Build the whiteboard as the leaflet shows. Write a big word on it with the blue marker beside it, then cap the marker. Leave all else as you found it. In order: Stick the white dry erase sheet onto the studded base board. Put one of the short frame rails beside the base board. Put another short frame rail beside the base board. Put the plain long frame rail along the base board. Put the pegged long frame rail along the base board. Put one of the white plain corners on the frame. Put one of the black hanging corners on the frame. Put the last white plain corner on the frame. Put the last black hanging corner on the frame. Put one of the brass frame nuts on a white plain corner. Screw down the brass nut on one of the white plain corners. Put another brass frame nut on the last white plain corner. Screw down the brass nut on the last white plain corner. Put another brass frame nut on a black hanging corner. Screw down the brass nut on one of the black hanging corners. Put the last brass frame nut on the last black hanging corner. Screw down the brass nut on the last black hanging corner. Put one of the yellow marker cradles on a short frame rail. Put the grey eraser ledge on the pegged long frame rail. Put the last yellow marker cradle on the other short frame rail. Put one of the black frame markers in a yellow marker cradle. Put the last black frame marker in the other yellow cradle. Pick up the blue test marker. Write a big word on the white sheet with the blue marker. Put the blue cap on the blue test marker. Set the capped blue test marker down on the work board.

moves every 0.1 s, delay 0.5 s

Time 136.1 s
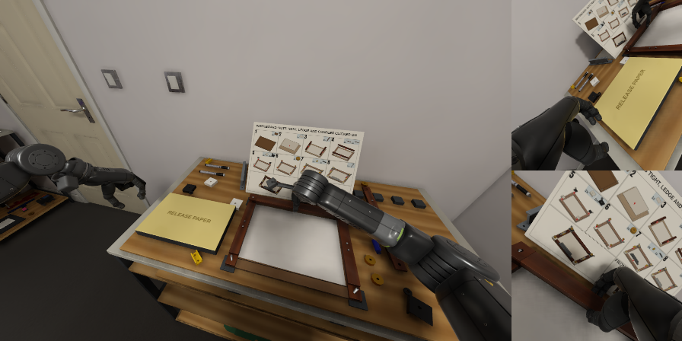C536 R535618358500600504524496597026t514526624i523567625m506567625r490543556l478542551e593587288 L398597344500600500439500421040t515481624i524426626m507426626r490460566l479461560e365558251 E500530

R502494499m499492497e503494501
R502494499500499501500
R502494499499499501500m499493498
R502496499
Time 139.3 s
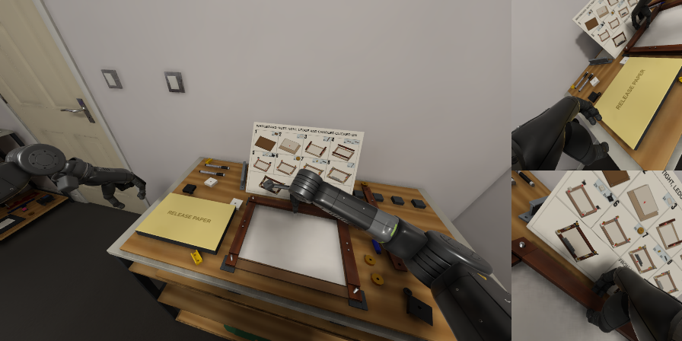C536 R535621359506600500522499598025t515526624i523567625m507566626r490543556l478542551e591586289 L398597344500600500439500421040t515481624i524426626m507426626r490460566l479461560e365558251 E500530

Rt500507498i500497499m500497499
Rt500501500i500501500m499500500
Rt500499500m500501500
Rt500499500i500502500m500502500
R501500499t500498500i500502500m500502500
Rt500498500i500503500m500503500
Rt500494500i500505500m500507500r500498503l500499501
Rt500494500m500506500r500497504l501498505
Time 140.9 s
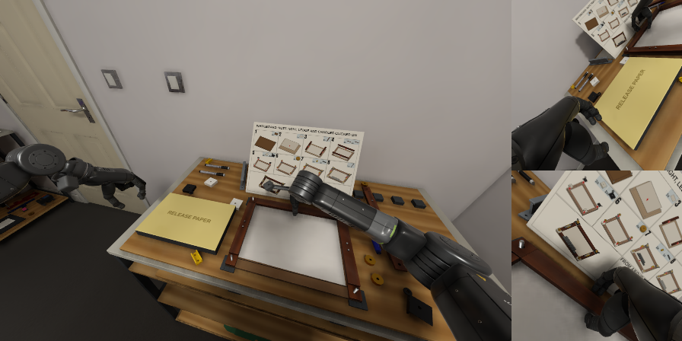C536 R535621359506600500522499598041t515518624i523573625m507575626r490540562l478540556e591586289 L398597344500600500439500421040t515481624i524426626m507426626r490460566l479461560e365558251 E500530

R527482495501484501500m500501500
R531490494501482501500
R533497494501481501500l501499501e534491474
R533499494501481501500
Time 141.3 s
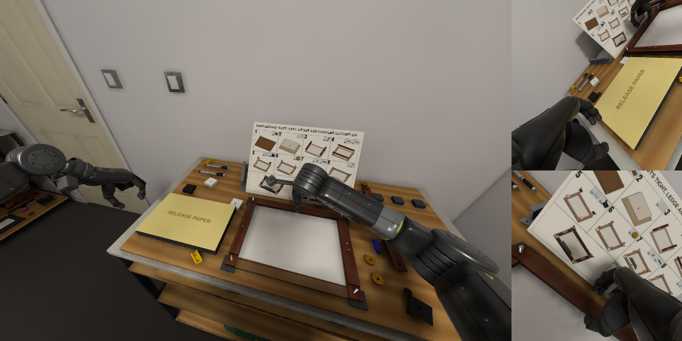C536 R538612358505600500516499599042t515518624i523575625m507575625r490540565l478540558e595582289 L398597344500600500439500421040t515481624i524426626m507426626r490460566l479461560e365558251 E500530

R534499494501481501500
R533499494501481501500
R533499494501481501500
R533499494500481501500
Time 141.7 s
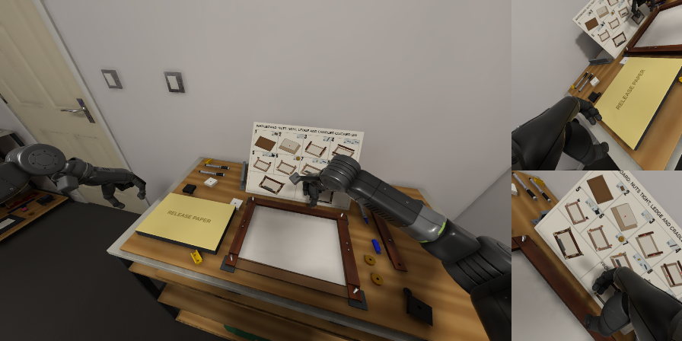C536 R549608356504600503492498600044t515517624i523576625m507576625r490540566l478540559e608579280 L398597344500600500439500421040t515481624i524426626m507426626r490460566l479461560e365558251 E500530

R533499494500481501500
R534499495501480502500
R533499494501481502500
R533499494500481501500
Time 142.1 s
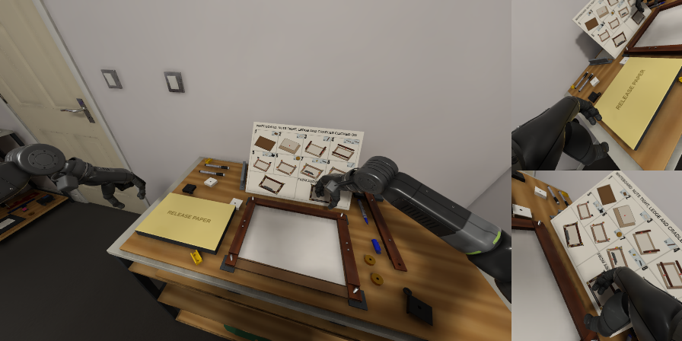C536 R563608354502600505465496593044t515517624i523576625m507576625r490540566l479539560e618576269 L398597344500600500439500421040t515481624i524426626m507426626r490460566l479461560e365558251 E500530

R532499494500481501500
R532499495500481501500
R532500494500480501500
R532499494500480501500
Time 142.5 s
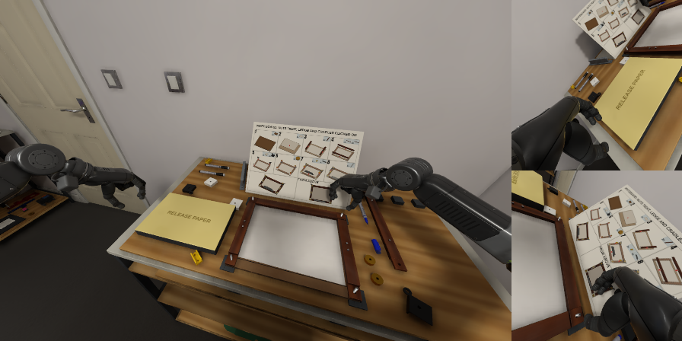C536 R574608353499600506443495582044t515517624i523576625m507576625r490540566l479539560e623574263 L398597344500600500439500421040t515481624i524426626m507426626r490460566l479461560e365558252 E500530

R533499495500481501500
R533500495500481501500
R531503495500481501500
R529508495500482500500
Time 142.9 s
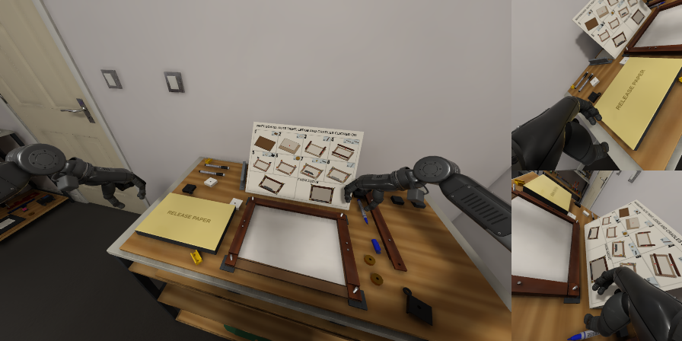C536 R588608351496600505424494564044t515517624i523576625m507576625r490540566l479539560e624573260 L398597344500600500439500421040t515481624i524426626m507426626r490460566l479461560e365558252 E500530

R522512496500486500500
R514513496500491500500
R508511497500495499500
R504507498
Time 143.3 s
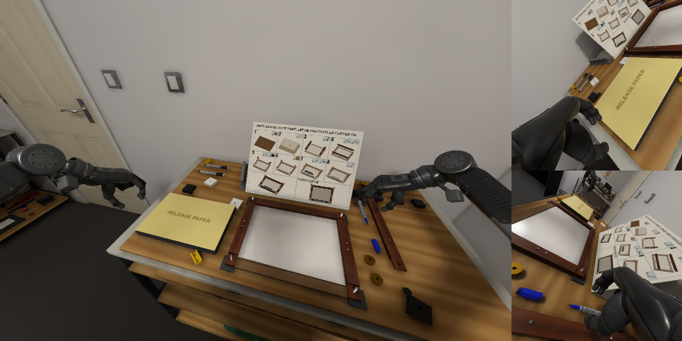C536 R603608348492600503408491537044t515517624i523576625m507576625r490540566l479539560e621573266 L398596344500600500439500421040t515481624i524426626m507426626r490460566l479461560e364558252 E500530

hold
hold
R499499500
hold
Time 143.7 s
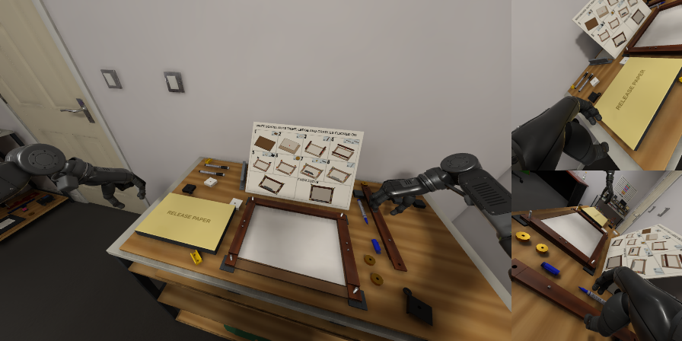C536 R609613347491600502403490524044t515517624i523576625m507576625r490540566l479539560e618573270 L398597344500600500439500421040t515481624i524426626m507426626r490460566l479461560e364558251 E500530

hold
R500499499
hold
hold
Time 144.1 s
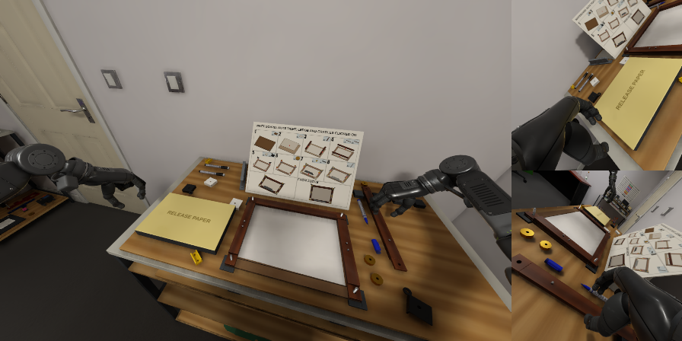C536 R610615347492600502403492523044t515517624i523576625m507576625r490540566l479539560e617573271 L398596344500600500439500421040t515481624i524426626m507426626r490460566l479461560e364558251 E500530

R499499499
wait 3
R500502498
R500506498
R500510499500500501500
R500513499
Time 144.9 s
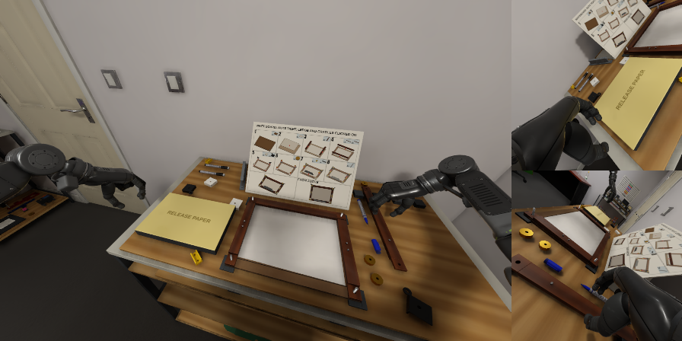C536 R610615347492600502403492523044t515517624i523576625m507576625r490540566l479539560e617573271 L398597344500600500439500421040t515481624i524426626m507426626r490460566l479461560e364558251 E500530

R500513499
R500511499
R500507499
R500504499
hold
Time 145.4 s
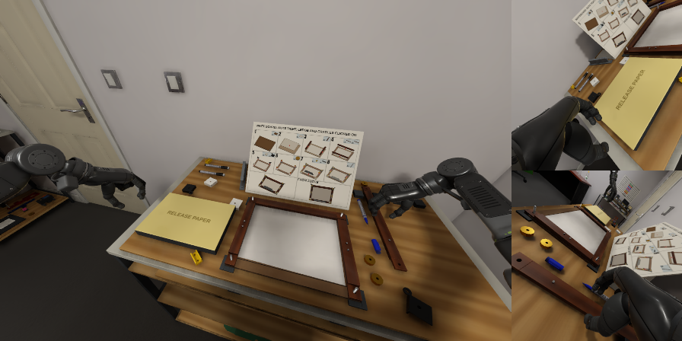C536 R610618347491600502403491523044t515517624i523576625m507576625r490540566l479539560e617575271 L398596344500600500439500421040t515481624i524426626m507426626r490460566l479461560e364558252 E500530

hold
Rt500503500i500498500m500497500
Rt500508500i500492500m500491500
Rt500510500i500490500m500495500
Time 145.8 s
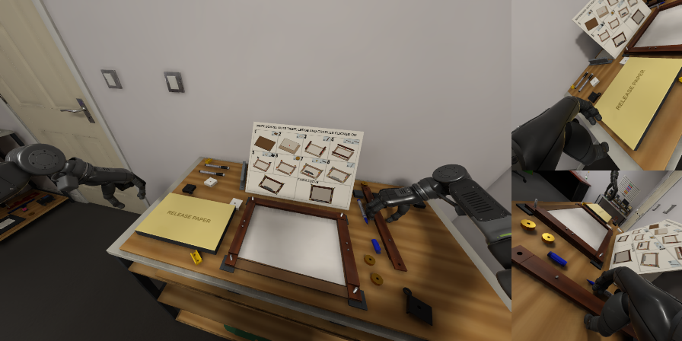C536 R609622347491600502403491523044t515517624i523576625m507576625r490540566l479539560e616577271 L398596344500600500439500421040t515481624i524426626m507426626r490460566l479461560e364558251 E500530

Rt500504500i500496500m500495500
Rt500503500i500496500m500496500
Rt500505499m500496499
Rt502522494i499489498m499490496r500500498l500500498
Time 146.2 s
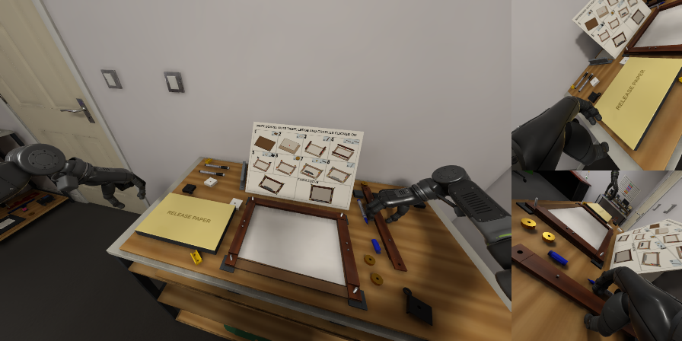C536 R609623347491600502403491523041t515518624i523575625m507575625r490540566l479539560e616577271 L398596344500600500439500421040t515481624i524426626m507426626r490460566l479461560e364558251 E500530

Rt504536485i498483494m499484492r500500497
Rt504535485i498483494m499484493l501500497
Rt503532487i498483494m499483493r500500497l501501497
Rt503529489i498484495m499485494r500500497
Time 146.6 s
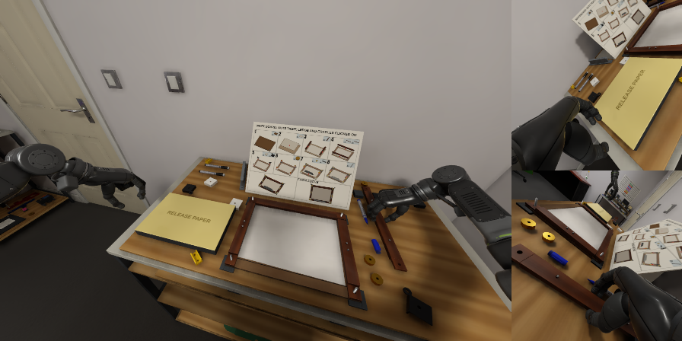C536 R609623347491600502403491523028t515525624i524568625m507568626r490540566l479539560e616577271 L398597344500600500439500421040t515481624i524426626m507426626r490460566l479461560e364558251 E500530

Rt502525491i498486496m499487495r500500497l500500498
Rt502520494i499489497m500490497r500500497l500500498
Rt501515496i499492498m500492498l500500498
R500497499t501510498i499494499m500495499r500501497l500501498e501495501
R500493499t500508498i499495499m500496499l500501498e502494501
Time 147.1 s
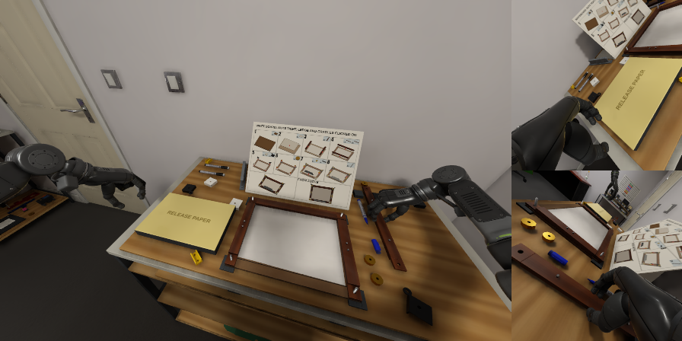C536 R610623347491600502403491523024t515528624i524567625m506567625r490540562l479539556e616577271 L398596344500600500439500421040t515481624i524426626m507426626r490460566l479461560e364558251 E500530

R501487499t500507498i500496499
R500480498500499500500r499501499l500501499
R499474494500497500500t501511497i499494498m500495498l500501499
R498471487500495500500t502517496i499492498m499492497
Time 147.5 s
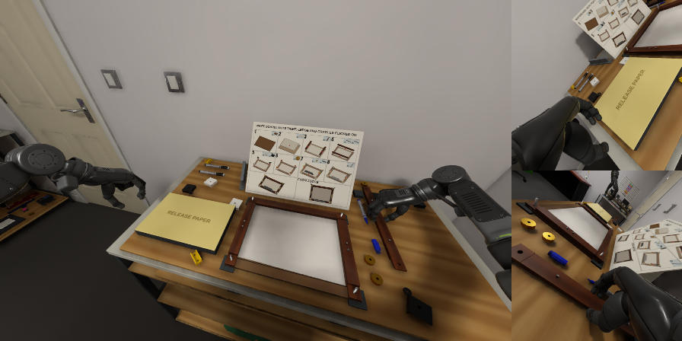C536 R609623347491600502403491523025t515527624i524567625m506567625r490540559l479540553e616576271 L398597344500600500439500421040t515481624i524426626m507426626r490460566l479461560e364558251 E500530

R497473477500491500500t502521494i499490497m499490496r500501499
R496474466500486500500t502523493i499489497m499489496
R495477459499483500500r500501499
R494478456499482500500t502522493m500490496
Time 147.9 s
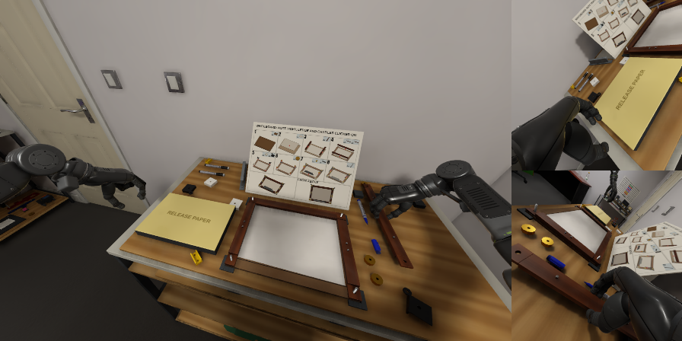C536 R609616346491600502403491521026t515526624i524566625m507567625r490542557l478541552e618573271 L398597344500600500439500421040t515481624i524426626m507426626r490460566l479461560e364558251 E500530

R489481458499481500500t502521494i498490498m500491497
R482485462500481500500e511492481
R472491470500481501500t502519494i499491497m499492497
R462498479499481501500t502517495i499492497
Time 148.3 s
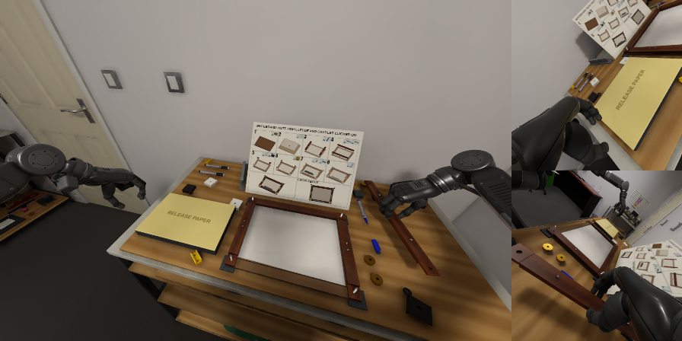C536 R608606336491600501401491507025t515527624i524566625m506566625r490542556l478542551e622571265 L398597344500600500439500421040t515481624i524426626m507426626r490460566l479461560e364558251 E500530

R454503485499480500500t501514496i499493498m500494498
R450506488499480500500
R449507489500481500500t501516496i499492498m500493498
R449507489500481501500i499491498
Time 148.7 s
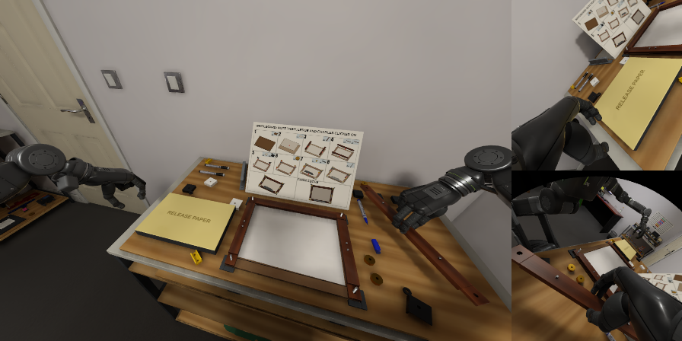C536 R601599319492600498403492477025t515527624i523566626m506567625r490543556l478542551e628568255 L398596344500600500439500421040t515481624i524426626m507426626r490460566l479461560e364558252 E500530

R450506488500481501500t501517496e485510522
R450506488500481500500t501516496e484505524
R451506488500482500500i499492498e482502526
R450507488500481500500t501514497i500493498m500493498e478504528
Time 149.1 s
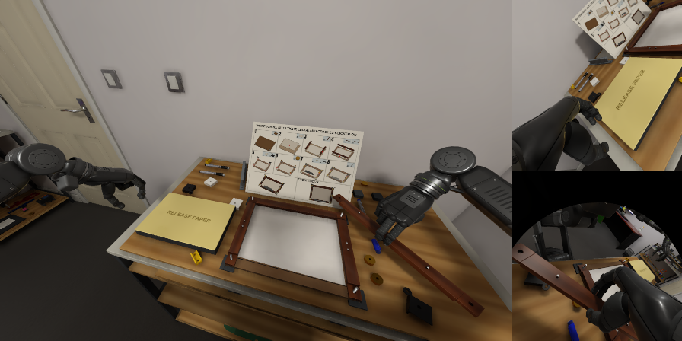C536 R584601314493600496412492454025t515526624i523567625m507567625r490543556l478542551e626571258 L398596344500600500439500421040t515481624i524426626m507426626r490460566l479461560e365558252 E500530

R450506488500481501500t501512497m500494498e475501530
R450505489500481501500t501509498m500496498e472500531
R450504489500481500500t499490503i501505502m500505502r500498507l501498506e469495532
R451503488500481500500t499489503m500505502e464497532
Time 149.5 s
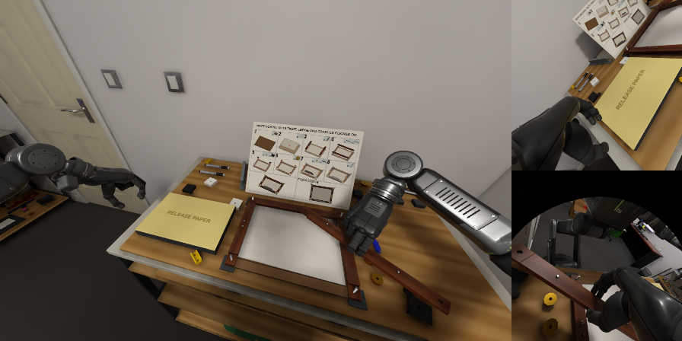C536 R563604309495600494427493432025t515527624i523567625m506567625r490543556l478542551e620575267 L398596344500600500439500421040t515481624i524426626m507426626r490460566l479461560e365558252 E500530

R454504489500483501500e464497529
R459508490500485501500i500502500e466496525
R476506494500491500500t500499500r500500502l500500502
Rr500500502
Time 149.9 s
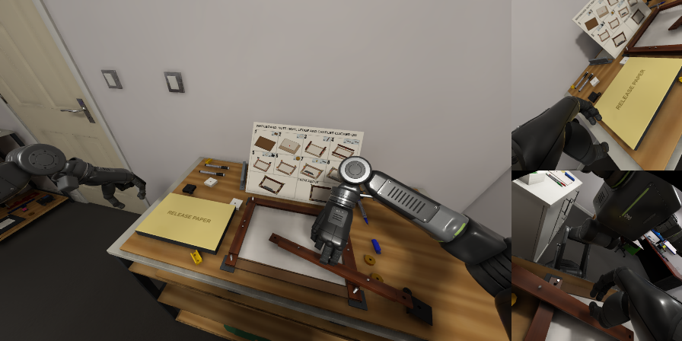C536 R539608304497600493452492413009t516537622i523561624m506562624r490542557l478541552e606575283 L398597344500600500439500421040t515481624i524426626m507426626r490460566l479461560e365558252 E500530

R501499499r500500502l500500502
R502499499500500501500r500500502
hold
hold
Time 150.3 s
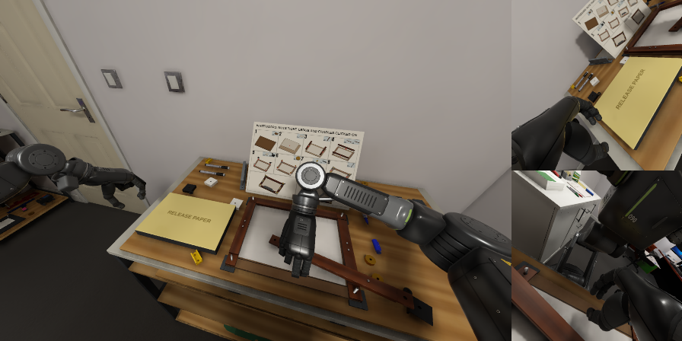C536 R524610300499600492471492405022t515528624i524565625m506566625r490541563l479540557e595574292 L398597344500600500439500421040t515481624i524426626m507426626r490460566l479461560e365558251 E500530

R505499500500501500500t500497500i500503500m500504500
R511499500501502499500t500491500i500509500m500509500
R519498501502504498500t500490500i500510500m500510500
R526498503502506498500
